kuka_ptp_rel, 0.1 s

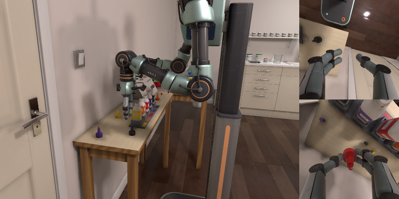R joints 13 7 87 7 -98 -128, 491 -284 126, 2 0 -100, -61 79 -2, 25, tips 0 -21 145, 12 20 146, -12 20 146. L joints -14 6 126 6 -113 -74, 328 254 183, 0 0 -100, -22 98 0, 34, tips 0 26 145, 12 -25 146, -12 -25 146. Torso joints 893. Base. Camera 24 1097 513, 23 -93 -28, -97 -24 2

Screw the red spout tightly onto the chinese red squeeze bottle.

R: PTP_REL {A1 -2.59, A2 -1.55, A3 5.61, A4 -1.23, A5 -3.01, A6 -7.46}
R: GRIP(9.8)
L: GRIP(34.3)
